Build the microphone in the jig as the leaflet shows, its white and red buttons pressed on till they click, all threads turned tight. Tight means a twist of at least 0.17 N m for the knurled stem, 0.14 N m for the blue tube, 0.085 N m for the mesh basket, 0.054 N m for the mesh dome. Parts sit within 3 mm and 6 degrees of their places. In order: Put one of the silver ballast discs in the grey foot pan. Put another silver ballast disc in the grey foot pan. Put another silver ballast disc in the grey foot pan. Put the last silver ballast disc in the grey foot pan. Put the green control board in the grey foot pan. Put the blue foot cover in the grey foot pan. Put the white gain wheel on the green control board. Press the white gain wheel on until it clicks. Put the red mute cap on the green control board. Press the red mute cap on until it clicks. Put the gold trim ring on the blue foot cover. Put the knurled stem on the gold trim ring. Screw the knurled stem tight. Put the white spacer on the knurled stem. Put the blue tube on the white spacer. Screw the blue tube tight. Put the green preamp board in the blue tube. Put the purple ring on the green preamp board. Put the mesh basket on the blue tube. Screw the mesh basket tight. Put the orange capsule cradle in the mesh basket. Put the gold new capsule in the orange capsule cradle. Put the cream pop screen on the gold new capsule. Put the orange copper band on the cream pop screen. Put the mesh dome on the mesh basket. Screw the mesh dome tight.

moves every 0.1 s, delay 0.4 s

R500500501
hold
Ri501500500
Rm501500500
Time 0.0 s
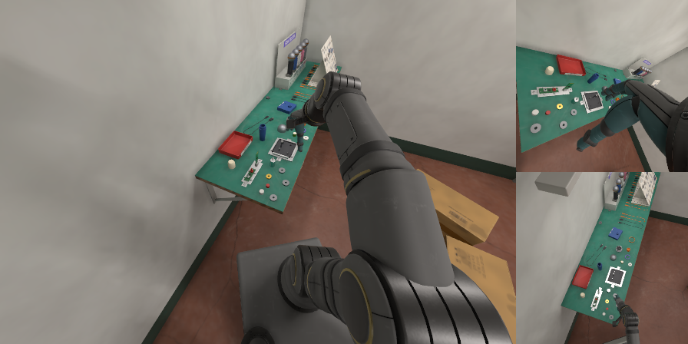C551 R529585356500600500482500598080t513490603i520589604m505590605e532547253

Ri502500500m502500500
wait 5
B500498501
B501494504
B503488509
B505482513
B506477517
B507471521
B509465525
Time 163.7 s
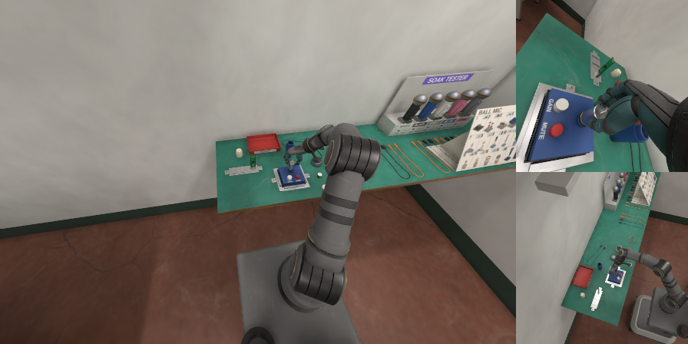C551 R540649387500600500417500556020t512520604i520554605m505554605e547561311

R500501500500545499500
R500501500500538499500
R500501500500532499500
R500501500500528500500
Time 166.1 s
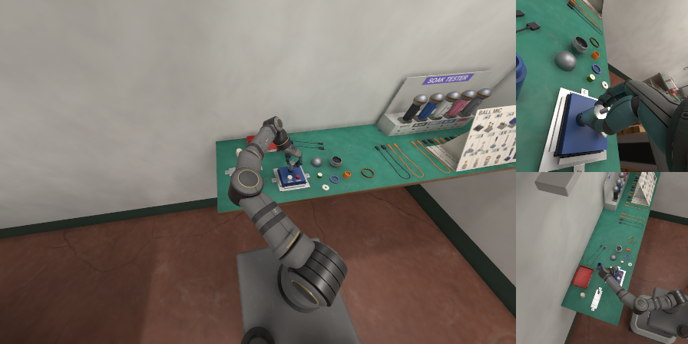C551 R541649386500600500593500464020t512521604i519554605m506554606e492598318

R501499500
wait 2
Rt501507499i500497500m500496499
R501499500501498500500t499500500i500499500m500499500
R501499500501492500500t500499500i500501500m500501500
R501499501500484500500t500499500i500502500m500502500e489498489
R501499501500473500500t500499500i500503500m500503500
R501500501500462501500t500498500i500503500m500503500
R500500500500451501500t500495500i500505500m500508499
R500500500500444500500i500505500m500506499e490462468
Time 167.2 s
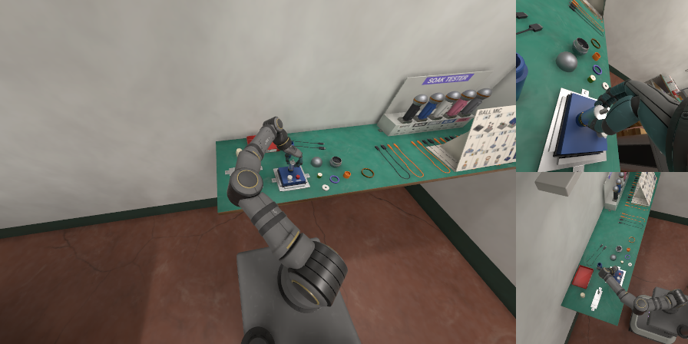C551 R541649386500600500595500470023t512519604i520555605m506555606e490597316

R500500499500442499500t500498500
R501500500501444499500
R501500500501450500500i500501500
R501499500501457500500
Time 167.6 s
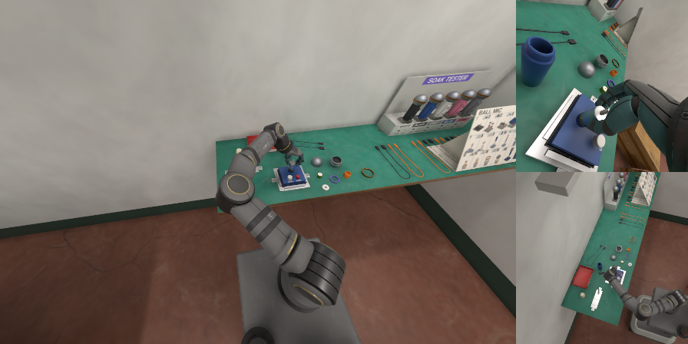C551 R541649387499600500598501521031t512516604i520560605m506561606e484588306

R500499501500464499500
R500498501500469499500
R500498501500473500500
R500498501501474501500
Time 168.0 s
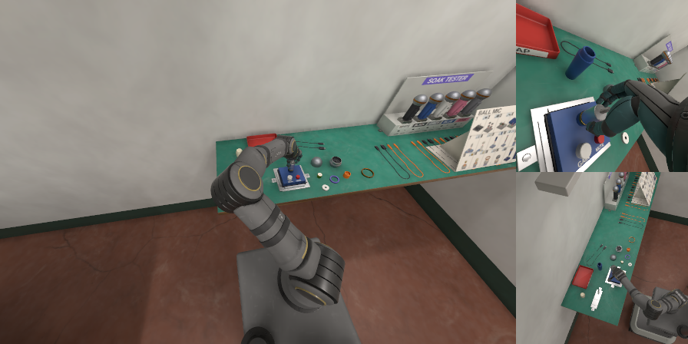C551 R541650386499600500562501578035t512515604i520563605m506563605e498565301

R500498501501474501500
R500498501500472500500
R500498501500469500500
R500499500500465500500e534502504
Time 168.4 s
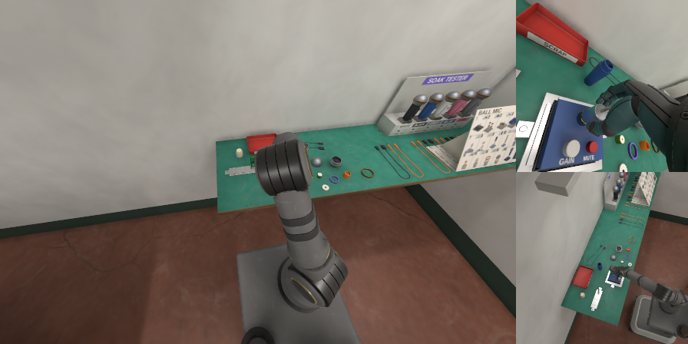C551 R541650386500600499527501596035t512515604i520563605m506563605e520555301

R500499500500457501500
R499499500500449501500
R500500500500443501500
R500501500500440501500
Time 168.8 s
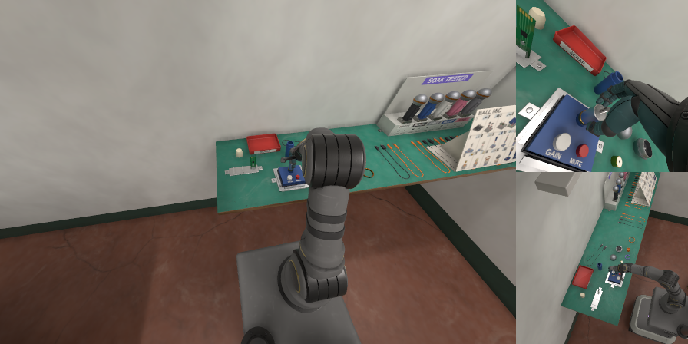C551 R541649387501600500491500600035t512515604i520563605m506563605e536553301

R501501499500439501500
R501501499500440500500
R502501499500445500500
R501501499499452500500
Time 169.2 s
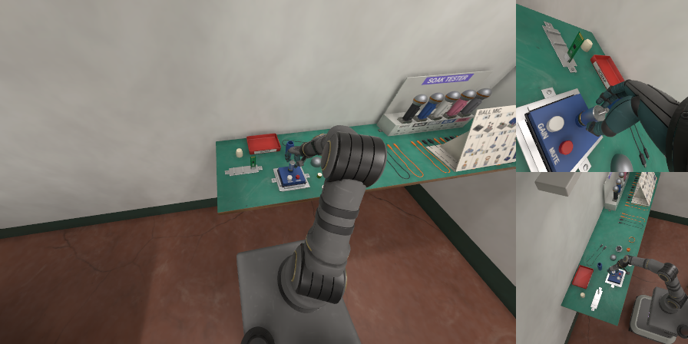C551 R540649387500600500432500573035t512515604i520563605m506563605e545559309

R501500499499463500500
R500500499500474500500
R500500499500485500500
R500500500
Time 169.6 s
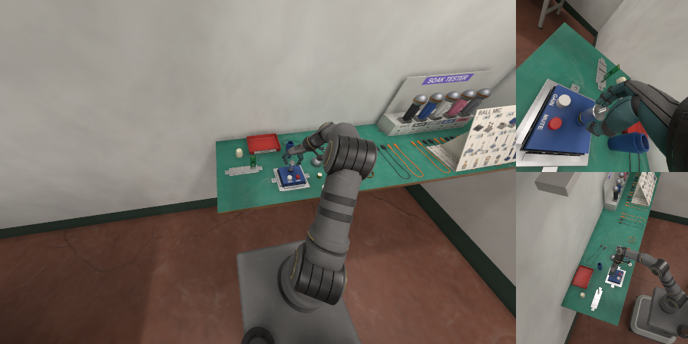C551 R540649386500600501400500507035t512515604i520563605m506563605e550571320

hold
hold
hold
hold
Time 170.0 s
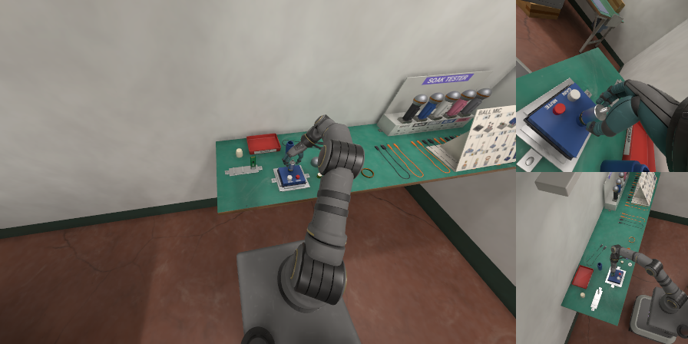C551 R541649386500600500403500476035t512515604i520563605m506563605e550576323

hold
R499500500
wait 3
Rt500503500i500498500m500497500
Rt500505500i500496500m500495500
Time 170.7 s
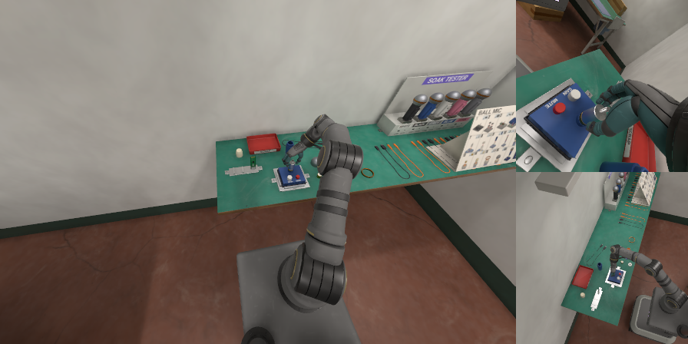C551 R540649386500600500403500476035t512515604i520563605m506563605e549576324

R499500499500499500500t500505500i500496500
Rt500505500i500496500m500495500
Rt500504500i500496500m500495500
R500499500t500499500i500496500m500495500
R500499500500507500500i500496500m500495500
R500500500500517500500i500496500m499500500
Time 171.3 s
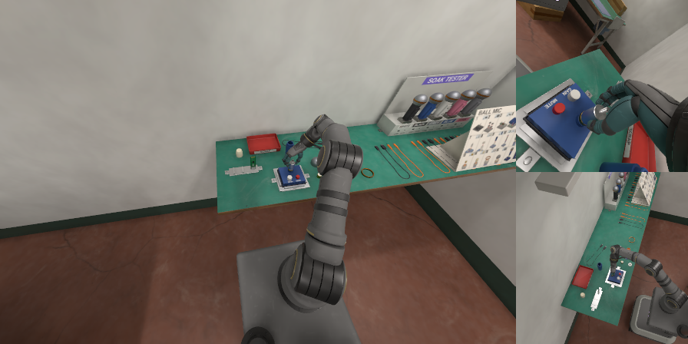C551 R540649386500600500403500475027t512519604i520559605m506559605e549576324

R500500500500529500500i500495500m500501500
R501500500500538500500t501502500i501500500m500498499e495473480
R500499501500547500500t501506499i500499499m500496499
R500499501500554500500t501506499
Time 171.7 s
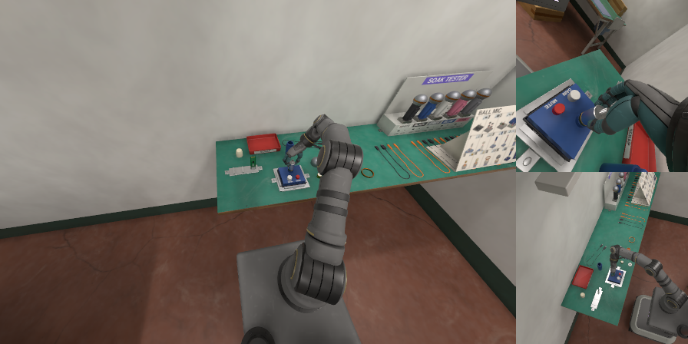C551 R540649386500600500402500480024t512518605i520555605m506555606e550574322

R500499501500558500500t501507499i499498499m500496499
R500500500500559500500t501507499
R500500500500559500500t501508498i499497499m500495498
R501500500500558500500t502509498
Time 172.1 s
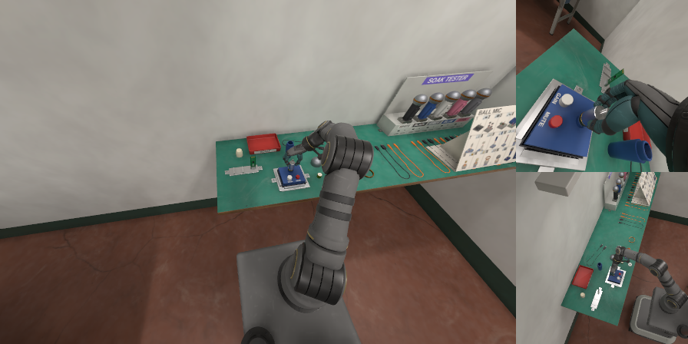C551 R540649386500600500405500530022t512519605i521553605m506554605e547563314

R501500500500552500500i499496499
R500500500500545499500m499494498
R500501500500538499500
R500501500500532500500
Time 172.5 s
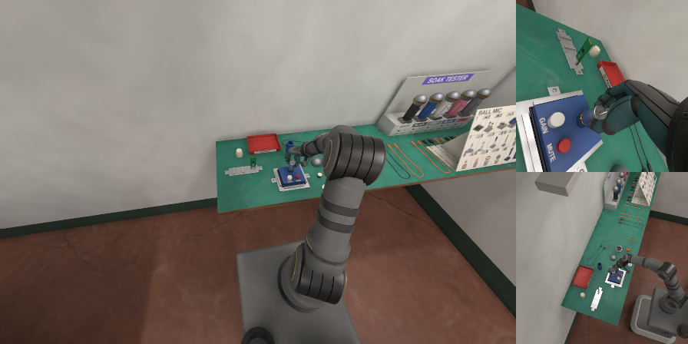C551 R540649386500600500452500588021t512520604i520553605m506554605e540554303

R500501500500528500500
R500501500499526499500
R500500500499526498500
R500500500499527498500
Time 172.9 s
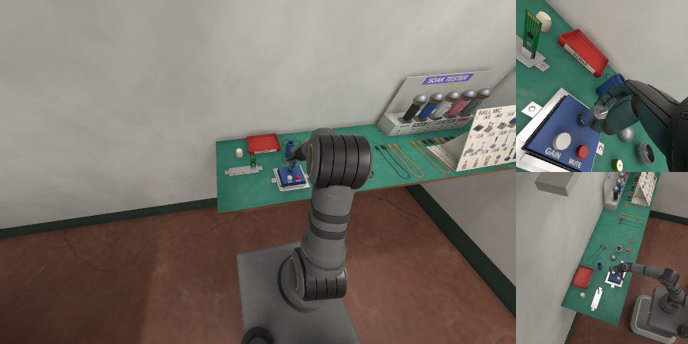C551 R540649386499600500508500600021t512521604i520554605m505555605e527553301

R500500500499530499500
R500500500499535499500t500507499e436552502
R500500500499543499500
R500500500499550499500
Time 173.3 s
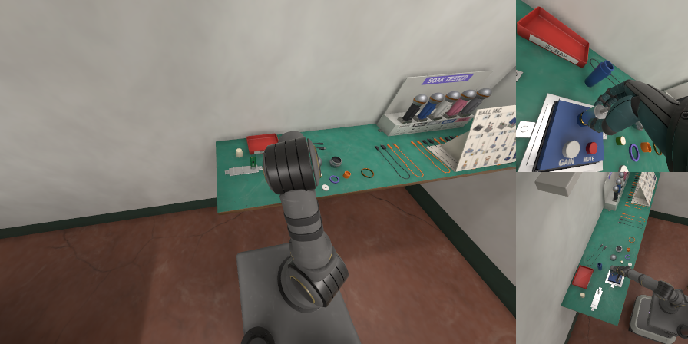C551 R540649386499600500542500591021t513521604i520554605m505554605e507560301

R500500500499556499500
R500500500499558499500
R500500500500554498500
R500500499500547499500
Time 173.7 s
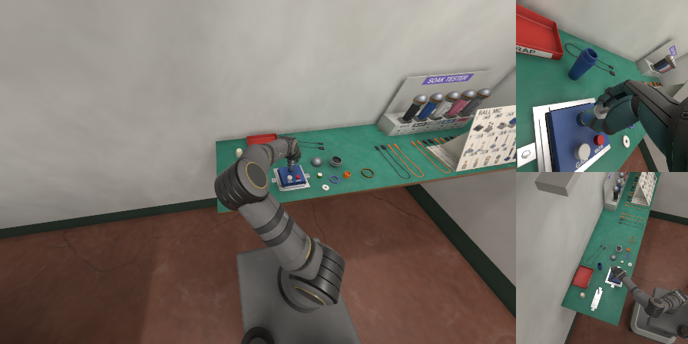C551 R541649387498600500579501561021t513520604i520554605m505554605e486580303

R501500499500536500500
R501500499500526500500
R500500499499515500500
hold
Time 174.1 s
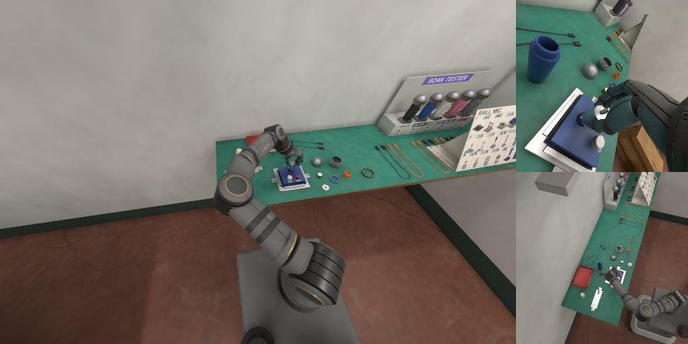C551 R541649387500600500600500495021t512520604i520554605m505554606e487596313

hold
R500499500
Re499503500
hold
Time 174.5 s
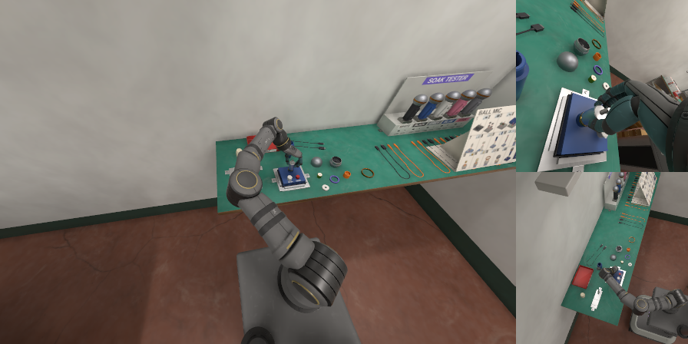C551 R541649386500600500593500465021t512520604i520554605m505554605e492598318

R500500500
hold
Rt500506499i500497500m500496499
Rt500502500i500499500m500499500
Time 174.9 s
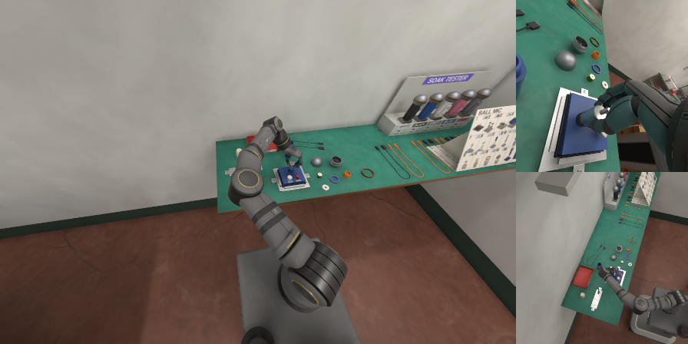C551 R541649386500600500593500464021t512520604i520554605m505554605e491599318

R500500500501498500500t500499500i500501500m500501500
R501500500501491500500t500499500m500501500
R501500500500484500500t500498500i500502500m500502500
R501500500500479500500t500497500i500503500m500502500
R501500500500478500500t500494500i500506500m500507500
R501499500500477500500t500496500i500506500m500507499
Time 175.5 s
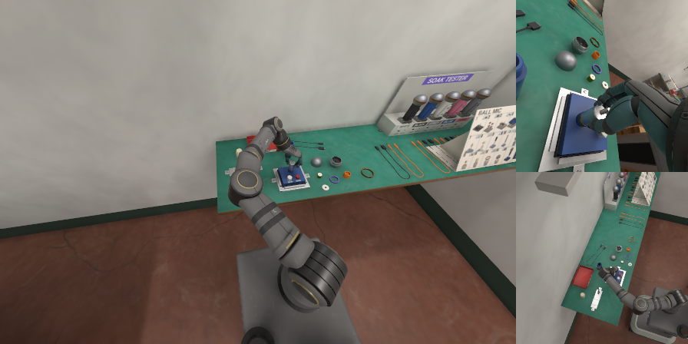C551 R541649386500600500594500466023t512519605i520555605m505555606e490599317

R501499500500477500500t501499500i500505500
R500499500500477500500
R500500500500477500500e493489486
R500500500500477500500
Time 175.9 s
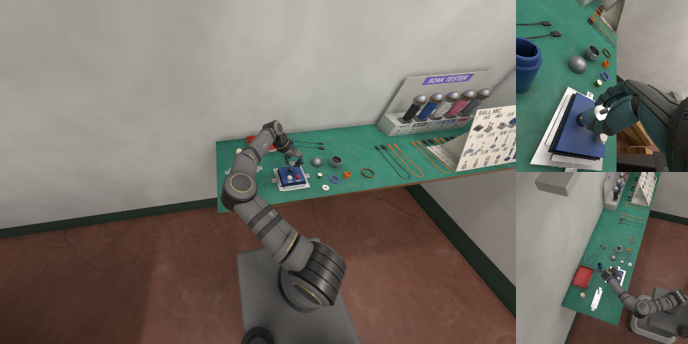C551 R541650386500600500600500491031t512515605i520559605m505560606e486595312

R501500501500478500500
R501500500500485500500
R501500500
hold
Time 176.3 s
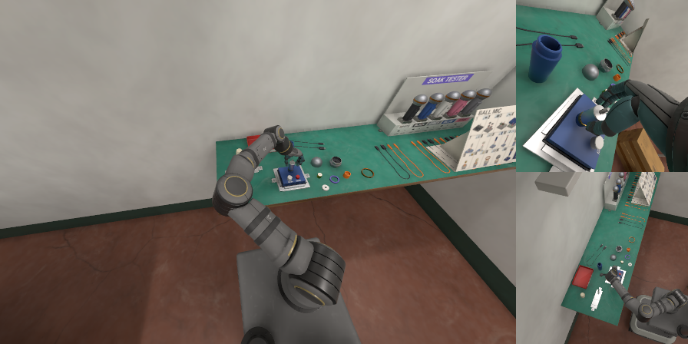C551 R541649386500600500598500522035t513515605i520563605m505563605e484590307

hold
Rt500504500i500497500m501498500
R501500501500500500500t500507500i500495500m501495500
R501500501500499500500i500495500
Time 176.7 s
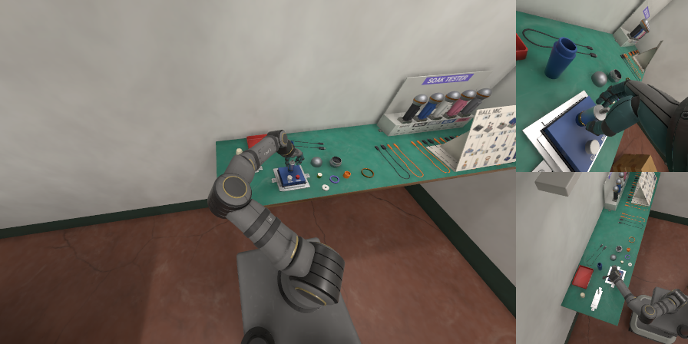C551 R541649386500600500593500538035t513515605i520563605m505563605e484587305

Rt500505500i500495500m500495500
Rt500500499i500495500m500495500
Ri500495500m500495500
R501500500500499500500t500499500i500495500m500495500
Rt500501500i500499500m499500500
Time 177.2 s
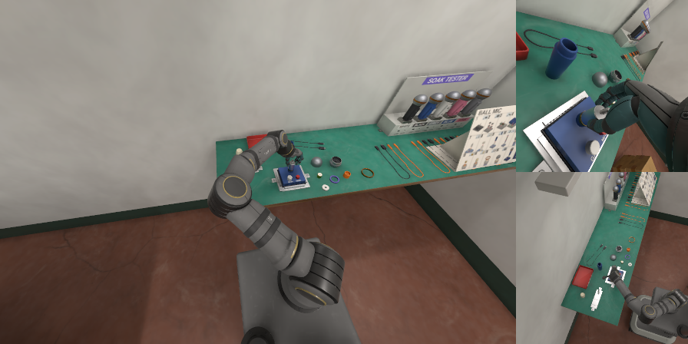C551 R541649387500600500592500539025t513520605i520558605m506559605e484587305

Rt501513497i499495498m499496498
R500500500500499500500t502524493i498490496m499492496
Rt503530489i498486495m500488495
R501499500500501500500m500488495
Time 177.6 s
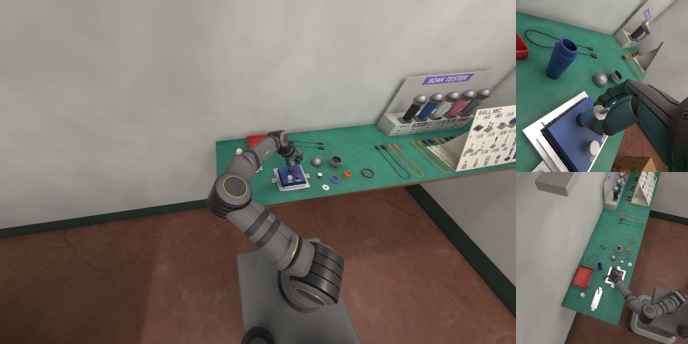C551 R541649387500600500592500539023t513518605i521554606m506554605e484587305

R501499500500510500500i497485495m500487495
R501499500500520500500t502528489
R501499500500525500500m499486494
R501500500500525500500
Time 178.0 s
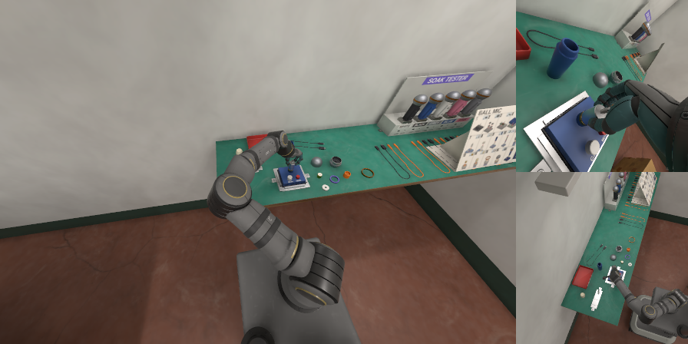C551 R541649386500600500592500540019t513522604i521553605m505554605e484587305

R501500500500523500500
R501500500500521500500
R501500500500519500500
R501500500500518500500
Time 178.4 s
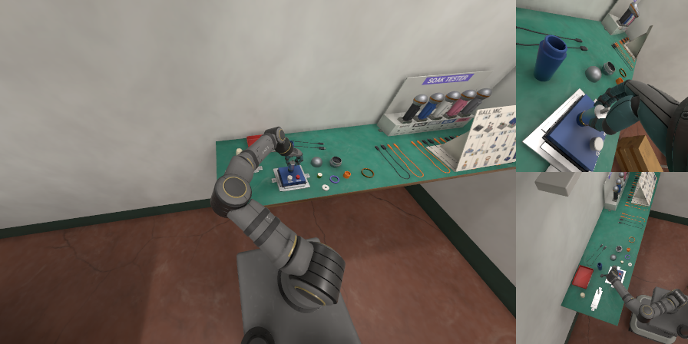C551 R541649386500600500599500513019t511522604i520553605m506554605e484593308

R501500500500517501500
R501500499500517501500
R501500499500516500500t507528489
R501500499500514500500
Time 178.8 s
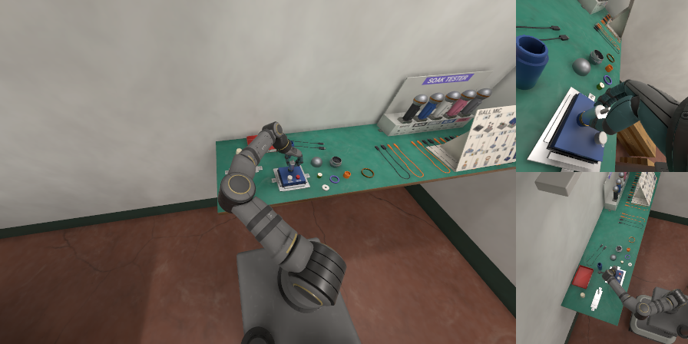C551 R541649386500600500599500487019t511522604i520553605m505554605e487596313

hold
R501499499500504501500
Re500504501
Rt509528489
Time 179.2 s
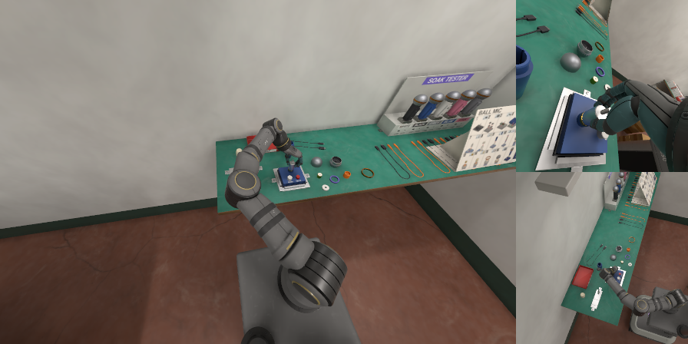C551 R541650386500600500595500467018t509522604i520552605m506554605e491598317

hold
hold
Rt507522492i498489496m499489495
Rt502508499i499496499m500496499
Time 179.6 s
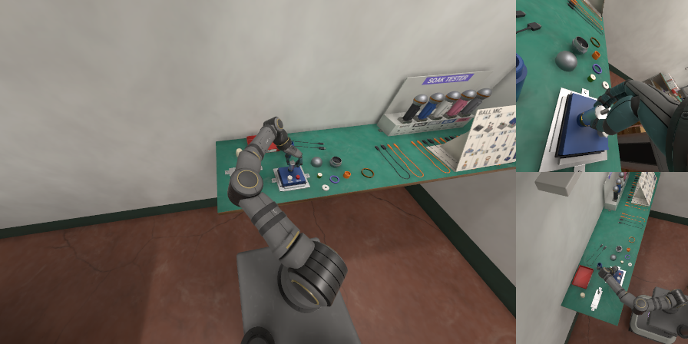C551 R541649386500600500593500464018t509522604i520552605m506554605e491599318

Rt500499500i500501500m500501500
Rt500499500i500502500
R500500500t500499500i500502500m500502500
Rt500499500i500502500m500502500
Rt501496500i500507500m500506500
Rt502495500i500509500m500507500
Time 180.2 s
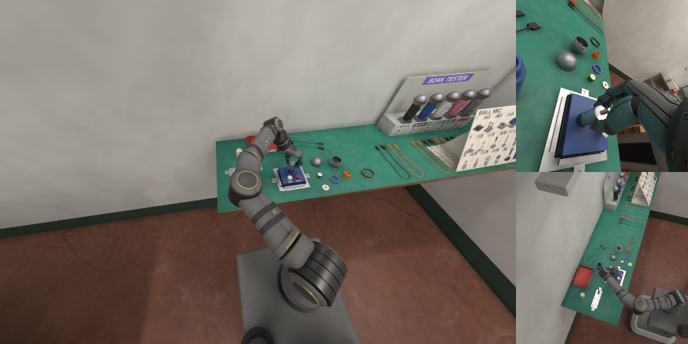C551 R541649386500600500593500464022t509519604i520554605m506555605e491599318

Rt503496500i500507500
Rt502499500
Rt502500500
hold
hold
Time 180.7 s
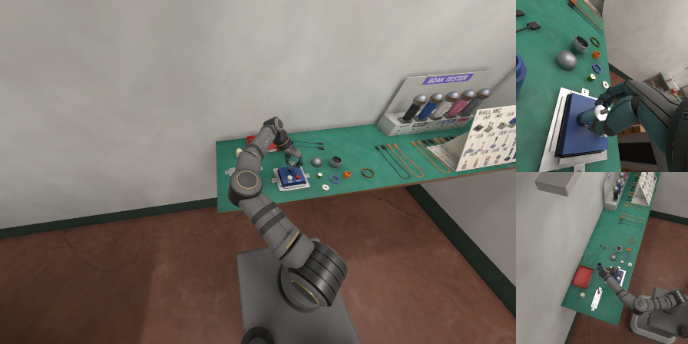C551 R541650386500600500593500464033t510516604i520562605m506562605e491599318

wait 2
R501500500500498500500
R501499500500491500500
R501499500500484500500
R500499500500479500500
R500500500500477500500
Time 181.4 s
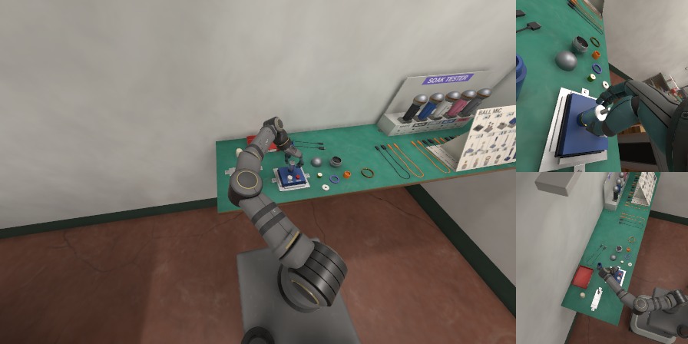C551 R541650386500600500594500465036t513515604i520563605m506563605e491599318

R500500501500477500500
R501500501500477500500
R501500500500477500500
R500500500500477500500
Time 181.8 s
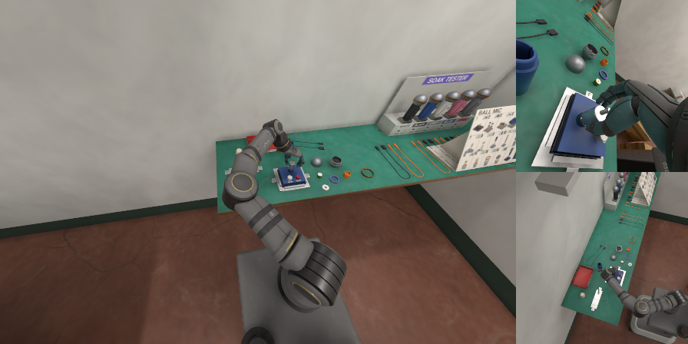C551 R541649386499600500599501488036t513515604i520563605m506563605e487596313

R500499500500477500500
R500499500500478499500
R501500500500485499500
R501500500e498498496
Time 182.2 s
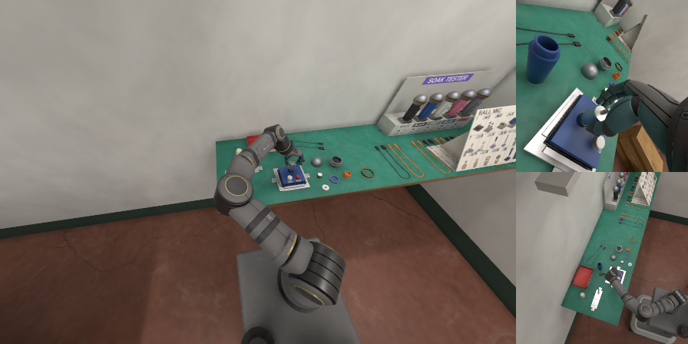C551 R541649387499600500598501518036t513515604i520563605m506564605e484591308

hold
hold
hold
Rt500503500i500497500m500497500
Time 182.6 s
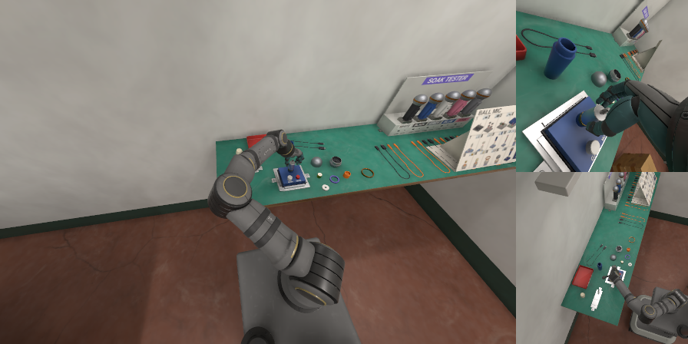C551 R541649387500600500593500538036t513515604i520563605m506564605e484587305

R501500500500500501500t500505500i500494500m500495500
Rt500505500m500495500
R501500500500499500500t500505500i500494500m500495500
Rt500499500i500494500m500495500
R501499500500499500500t500499500i500494500m500495500
